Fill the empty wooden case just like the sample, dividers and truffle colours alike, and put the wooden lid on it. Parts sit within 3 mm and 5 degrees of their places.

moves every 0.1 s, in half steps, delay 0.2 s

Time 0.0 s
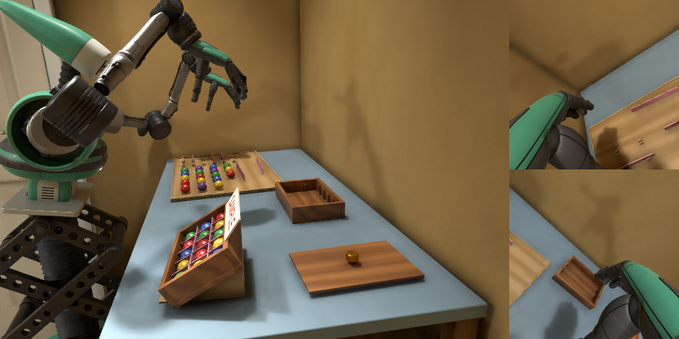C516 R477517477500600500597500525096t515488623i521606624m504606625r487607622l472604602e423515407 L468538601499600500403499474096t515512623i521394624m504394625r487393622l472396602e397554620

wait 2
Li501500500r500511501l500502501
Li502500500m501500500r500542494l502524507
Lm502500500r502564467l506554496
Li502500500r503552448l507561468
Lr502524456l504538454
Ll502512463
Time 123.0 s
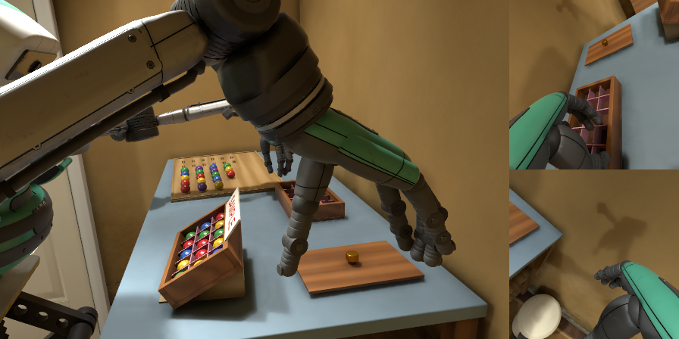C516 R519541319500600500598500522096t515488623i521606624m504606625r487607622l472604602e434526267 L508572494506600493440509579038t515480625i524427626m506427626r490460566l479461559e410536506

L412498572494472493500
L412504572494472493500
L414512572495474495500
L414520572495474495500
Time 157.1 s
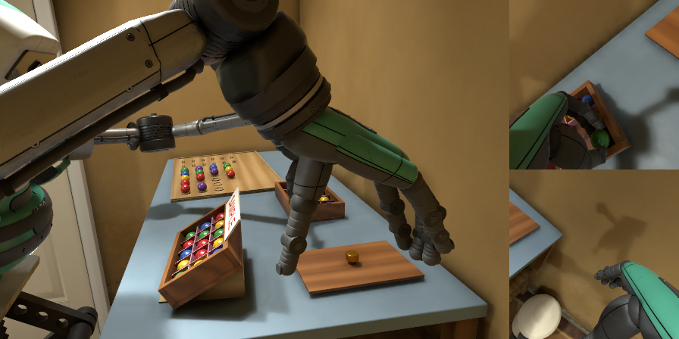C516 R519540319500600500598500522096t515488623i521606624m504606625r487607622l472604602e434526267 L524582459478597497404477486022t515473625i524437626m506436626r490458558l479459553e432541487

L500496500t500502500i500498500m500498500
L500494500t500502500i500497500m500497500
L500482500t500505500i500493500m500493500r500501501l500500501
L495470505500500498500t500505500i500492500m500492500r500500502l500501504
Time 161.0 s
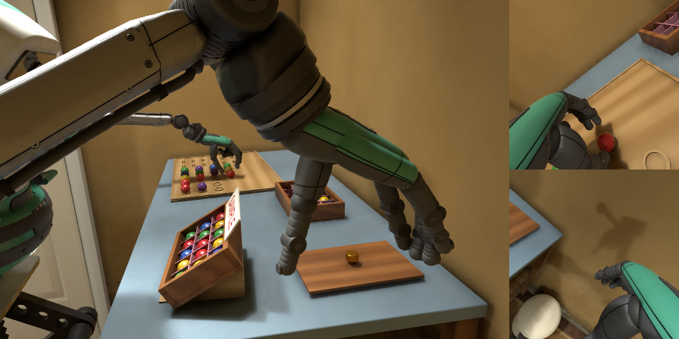C516 R519540319500600500598500522096t515488623i521606624m504606625r487607622l472604602e434526267 L474586545523597504404523482039t515480625i524426626m506426625r490460566l479461560e362530512

hold
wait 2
Lt500494500i500507500m500505500
Lm500511500
Li500507499
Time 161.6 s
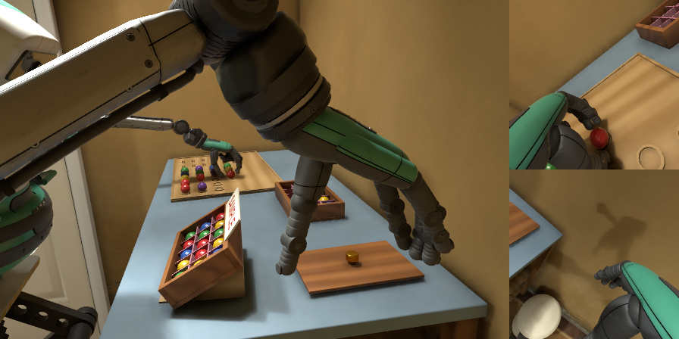C516 R519540319500600500598500522096t515488623i521606624m504606625r487607622l472604602e434526267 L474588545523597504404523482038t515479625i524426626m506426625r490460566l479461560e362530512

Lt500495500i500506499m500505500
Lt500499500i500502500
Lt501495499i500502500m500502499r500500499l500500499
L498490500r500500497l500500498
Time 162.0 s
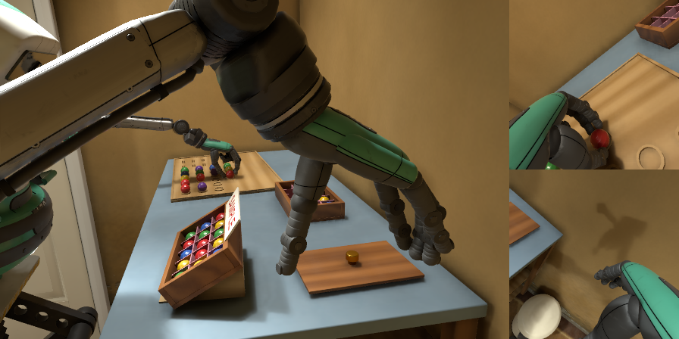C516 R519540319500600500598500522096t515488623i521606624m504606625r487607622l472604602e434526267 L474588545523597504404523482024t515474625i524435625m507435626r490460566l479461560e362530512

L498476500t501494499i499504499m500504499l500500497
L501458498t500495499r500500497
L503444493r500500497l501500497
L515442476r500499498
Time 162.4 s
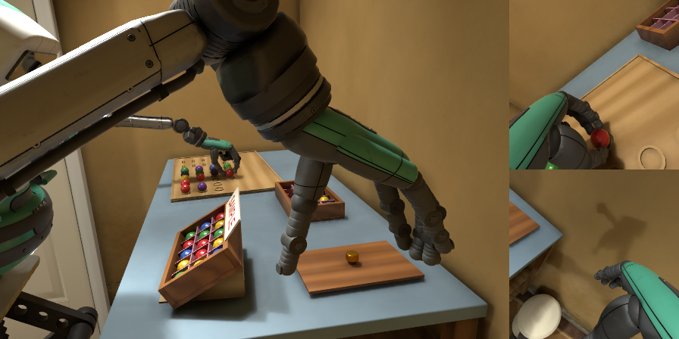C516 R519540319500600500598500522096t515488623i521606624m504606625r487607622l472604602e434526267 L474584545523597504404523482023t515473625i524436625m507436625r490460563l479461557e361529512

L536452451t500494499r500499498l500499498
L556466423500502500500
L566478413
L569488408500502500500
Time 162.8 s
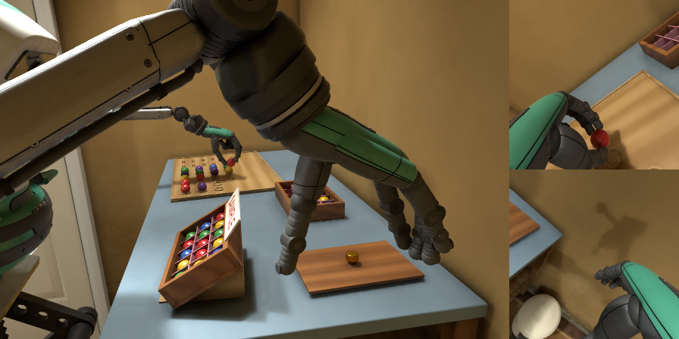C516 R519540319500600500598500522096t515488623i521606624m504606625r487607622l472604602e434526267 L479574539523597504404523482023t515473625i524436625m507436625r490459560l479460555e364530513

L568492406e561524504
L568492406500502500500e566520501
L568492406
L568500406500502500500
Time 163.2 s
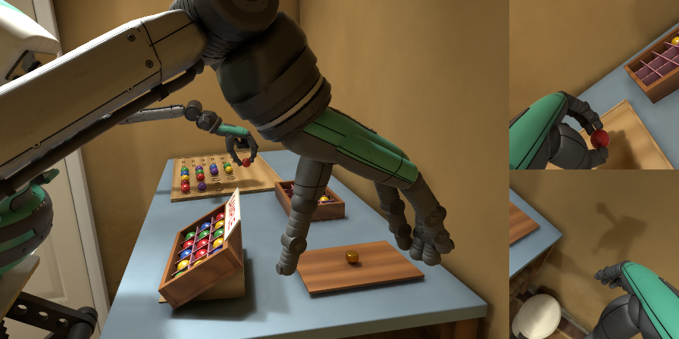C516 R519540319500600500598500522096t515488623i521606624m504606625r487607622l472604602e434526267 L493572520522597504404523483022t515473625i524436625m507436625r490459560l479460554e376535514

L568502406
L569504408
L569504408500502500500
L568506406
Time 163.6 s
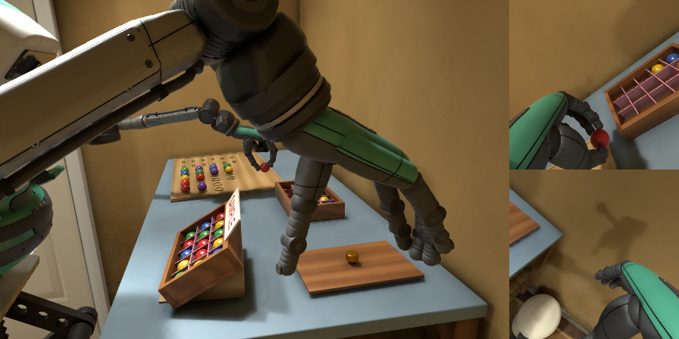C516 R519540319500600500598500522096t515488623i521606624m504606625r487607622l472604602e434526267 L507572501522597504404523484022t515473625i524436625m507436625r490459560l479460554e392540512

L568510406e582512466
L565512411
L561512418500502498500t499493498r500499499l500499499
L549514431t500492498
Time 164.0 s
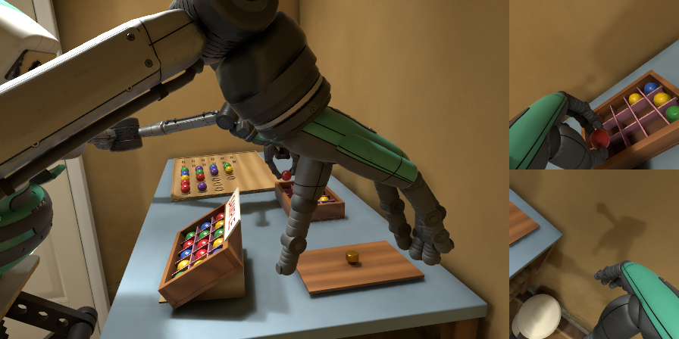C516 R519540319500600500598500522096t515488623i521606624m504606625r487607622l472604602e434526267 L521574482522597503404522485022t515473625i524436625m507436625r490459560l479460554e409544505

L536514451t500492498m500504498r499499498
L520510471l500500499
L507504488i500504499
hold
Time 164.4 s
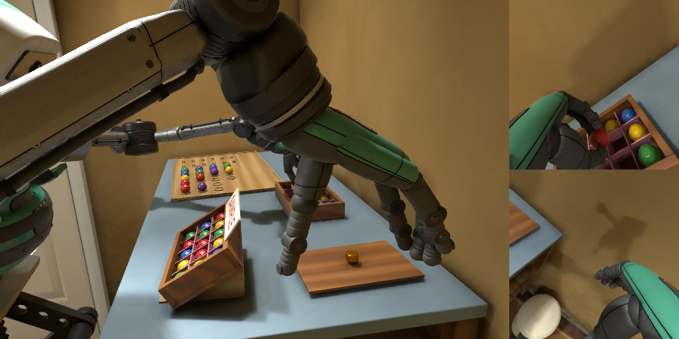C516 R519540319500600500598500522096t515488623i521606624m504606625r487607622l472604602e434526267 L531576470522597503404523486022t514473624i524436625m507436625r490458559l478459554e419546498

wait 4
L498500500
hold
hold
hold
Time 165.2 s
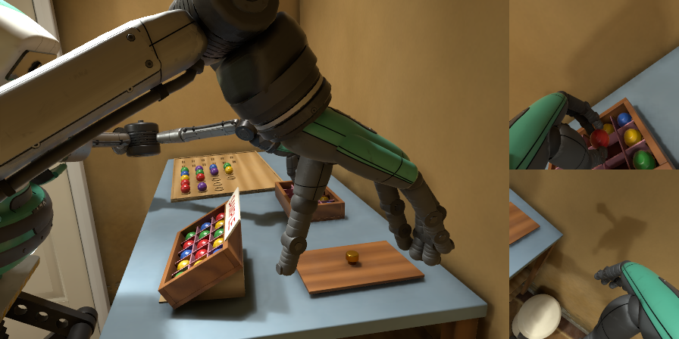C516 R519540319500600500598500522096t515488623i521606624m504606625r487607622l472604602e434526267 L531577469523597503404523486022t514473624i524436625m507436625r490458558l478459553e419546498

L502510501
L506520501
L506526501
L502520501500502500500
L500512500
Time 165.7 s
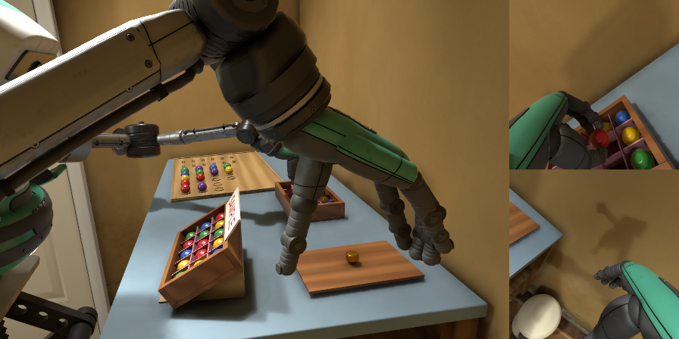C516 R519540319500600500598500522096t515488623i521606624m504606625r487607622l472604602e434526267 L532580469523597503404523486022t514473624i524436625m507436625r490458558l478459553e419547498

L498504500
hold
hold
L500498500t501494499i499503499m499503499
Lt500498500i500501500m500501500
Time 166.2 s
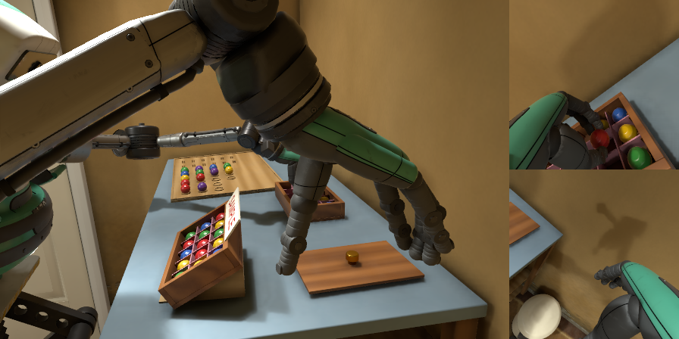C516 R519540319500600500598500522096t515488623i521606624m504606625r487607622l472604602e434526267 L532582469523597503404523487022t514473624i524436625m507436625r490458558l478459553e419548498

L500496500t500501500i500499500m500499500
Lt500501500i500498500m501498500
Lt500502500i500498500m500498500
L500496500t500502500i500497500m500497500
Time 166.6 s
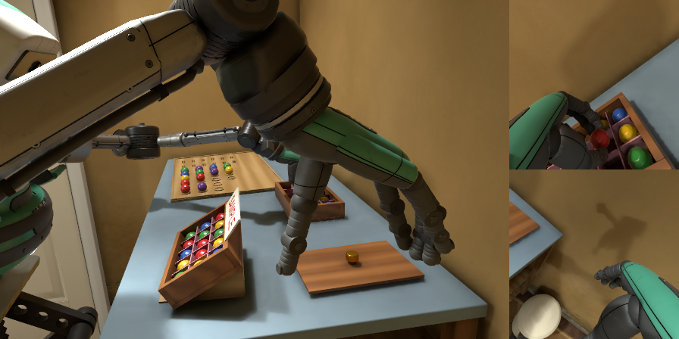C516 R519540319500600500598500522096t515488623i521606624m504606625r487607622l472604602e434526267 L532582469523597503404523487025t514475625i524435625m507435625r490458558l478459553e419548498

L498480500t500505500i500494500m500494500r500500501l500500501
L495466503i500493500m500493500r500502503l501501504
L473466525500504500500r501503504
L450476551500510500500r501502504l500500503
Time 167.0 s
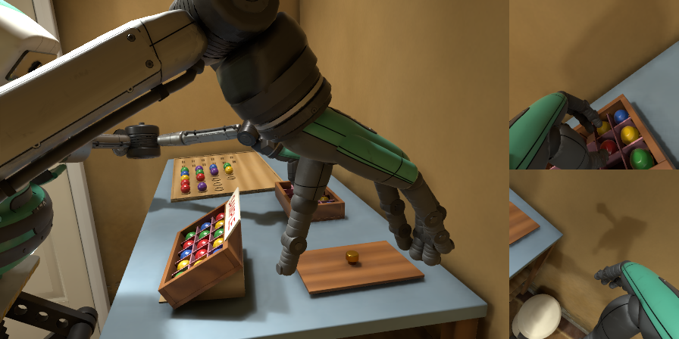C516 R519540319500600500598500522096t515488623i521606624m504606625r487607622l472604602e434526267 L532578470523597503404523487034t514478625i524429625m507429625r490459559l478459554e419547498

L429486572500514500500t501501500r500500502l500500502e418482552
L419488583500516500500r500500502l500500502e404476553
L413490586500516500500r500500502
L413492586500518502500r500500502
